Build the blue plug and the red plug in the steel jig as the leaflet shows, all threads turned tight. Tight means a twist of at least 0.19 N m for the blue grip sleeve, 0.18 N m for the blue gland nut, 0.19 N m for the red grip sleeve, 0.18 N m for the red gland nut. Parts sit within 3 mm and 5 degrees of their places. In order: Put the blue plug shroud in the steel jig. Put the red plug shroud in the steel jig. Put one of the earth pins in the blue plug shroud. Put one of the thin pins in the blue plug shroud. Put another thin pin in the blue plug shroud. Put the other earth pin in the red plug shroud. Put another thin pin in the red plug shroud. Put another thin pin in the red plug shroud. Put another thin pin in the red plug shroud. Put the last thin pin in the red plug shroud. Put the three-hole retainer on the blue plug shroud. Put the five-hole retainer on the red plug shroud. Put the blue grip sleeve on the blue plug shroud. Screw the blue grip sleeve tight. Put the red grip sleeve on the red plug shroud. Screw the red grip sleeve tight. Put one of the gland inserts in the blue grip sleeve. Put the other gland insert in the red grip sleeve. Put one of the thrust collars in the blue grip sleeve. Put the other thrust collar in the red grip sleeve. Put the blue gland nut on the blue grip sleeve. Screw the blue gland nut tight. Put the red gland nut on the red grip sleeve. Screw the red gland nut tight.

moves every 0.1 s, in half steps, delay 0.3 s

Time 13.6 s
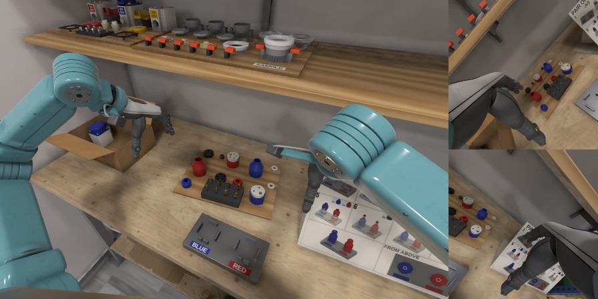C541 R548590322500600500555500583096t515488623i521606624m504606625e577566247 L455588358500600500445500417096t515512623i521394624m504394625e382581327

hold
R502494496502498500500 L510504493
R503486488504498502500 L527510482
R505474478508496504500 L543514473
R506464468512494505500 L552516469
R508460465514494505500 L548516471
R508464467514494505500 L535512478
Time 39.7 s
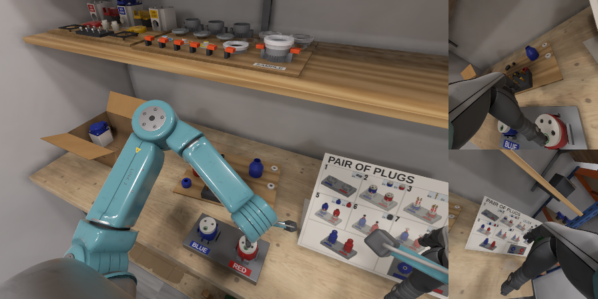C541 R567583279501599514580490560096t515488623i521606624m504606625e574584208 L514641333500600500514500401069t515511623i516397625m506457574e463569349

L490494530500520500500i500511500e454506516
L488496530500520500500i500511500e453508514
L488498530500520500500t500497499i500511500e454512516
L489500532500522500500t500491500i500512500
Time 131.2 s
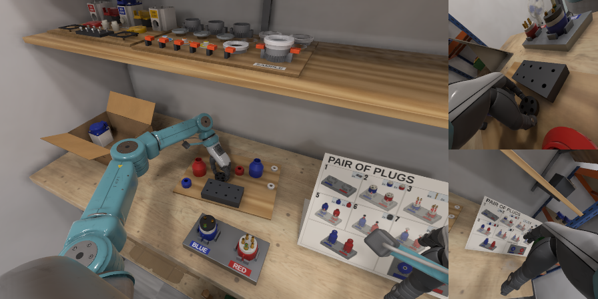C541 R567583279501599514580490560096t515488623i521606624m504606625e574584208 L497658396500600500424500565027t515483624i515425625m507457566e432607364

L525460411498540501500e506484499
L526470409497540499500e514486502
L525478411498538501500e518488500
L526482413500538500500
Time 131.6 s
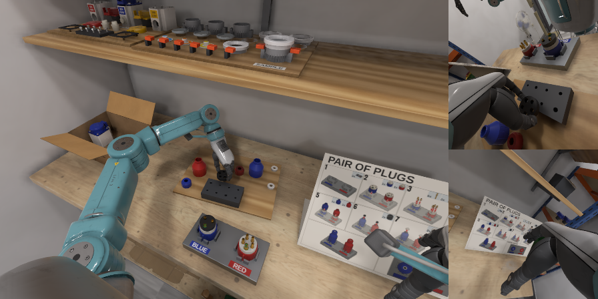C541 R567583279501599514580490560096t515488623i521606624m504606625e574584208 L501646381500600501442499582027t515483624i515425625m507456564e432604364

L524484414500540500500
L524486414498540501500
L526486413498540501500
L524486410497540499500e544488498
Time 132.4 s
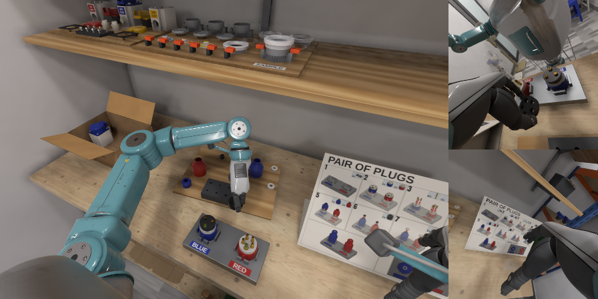C541 R567583279501599514580490560096t515488623i521606624m504606625e574584208 L510638344500600500496500600027t515483624i515425625m507456564e446600364

L519504430500522500500e544492489
L511514459499514498500
L504514482
L502508495498502501500
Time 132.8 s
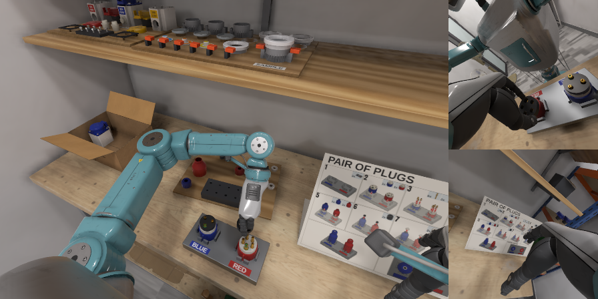C541 R567583279501599514580490560096t515488623i521606624m504606625e574584208 L516636325500600501521499598027t515483624i515425625m507456564e458598361

L500502500
hold
hold
hold
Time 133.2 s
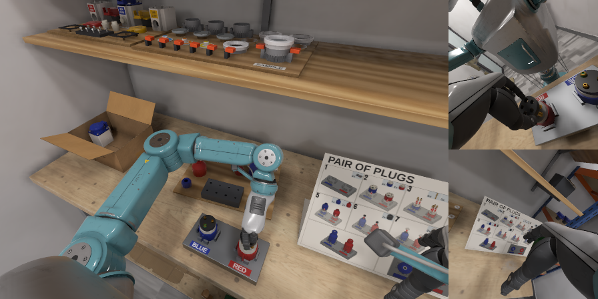C541 R567583279501599514580490560096t515488623i521606624m504606625e574584208 L517638321500600500525500597027t515483624i515425625m507456564e460599361

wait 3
L500502500500496500500
L502506499
L500508500
L500506500
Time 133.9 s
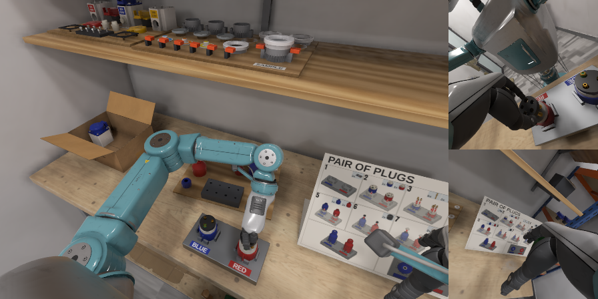C541 R567583279501599514580490560096t515488623i521606624m504606625e574584208 L517638321500600500525500597027t515483624i515425625m507456564e459599361

L500506500
L500506500
L500510500
L500512500
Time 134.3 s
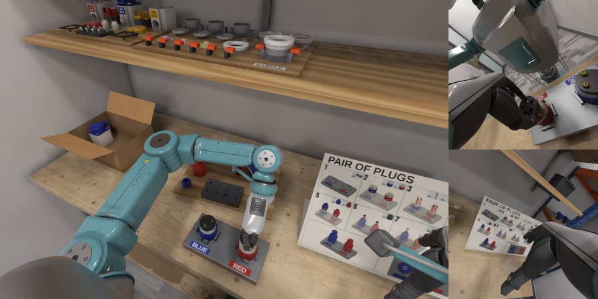C541 R567583279501599514580490560096t515488623i521606624m504606625e574584208 L517640321500600500524500597027t515483624i515425625m507456564e459600361

L500512500
L500510500
L500512500
L500512500
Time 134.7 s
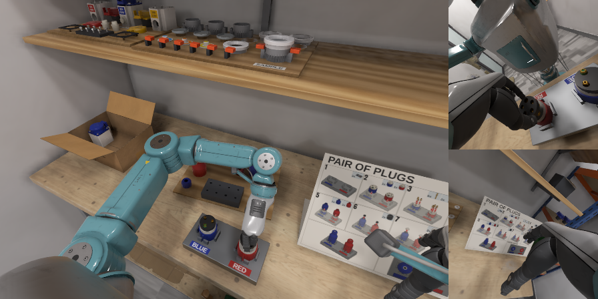C541 R567583279501599514580490560096t515488623i521606624m504606625e574584208 L517642321500600500524500597027t515483624i515425625m507456564e459601361

L500512500
L500510500
hold
hold
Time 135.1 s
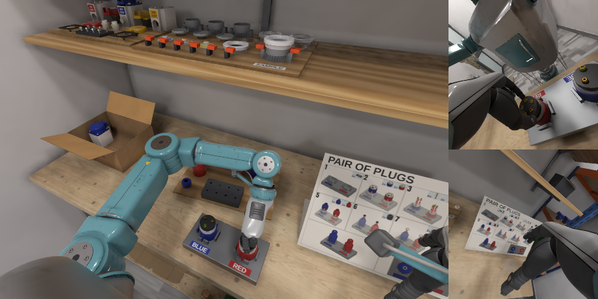C541 R567583279501599514580490560096t515488623i521606624m504606625e574584208 L517644321500600500524500597027t515483624i515425625m507456564e459602362

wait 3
Lt501487498i501512498m500499499
L500502500500498500500t501494499i501505499
Lt500501500i500499500m500501500
Lt500501500m500501501
Lt500502500i500499500
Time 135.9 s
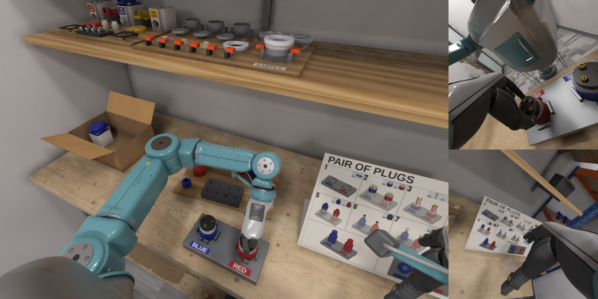C541 R567583279501599514580490560096t515488623i521606624m504606625e574584208 L517645321500600500523500597028t515483624i515425625m507455563e459602362

L500498500t500502500i500498500
L500484500t500504500i500496500
L502470504t500505500i500494500m500501505
L505464520500502500500t500503500m500500506
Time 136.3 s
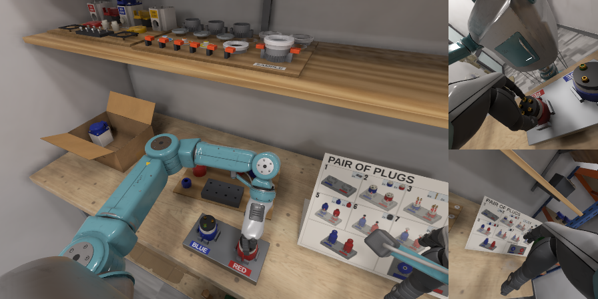C541 R567583279501599514580490560096t515488623i521606624m504606625e574584208 L517645321500600500523500597031t515486624i515423625m507456564e459602362

L505466538m500500506e501480497
L507472546m500500506
L507482541
L506492530
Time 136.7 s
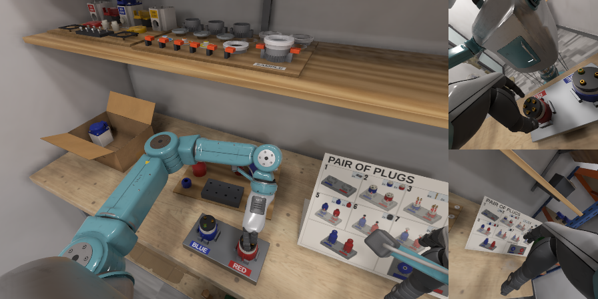C541 R567583279501599514580490560096t515488623i521606624m504606625e574584208 L518638325500600500524500597037t515489624i515417625m507456569e459599361

L503500519
L502502508
hold
hold
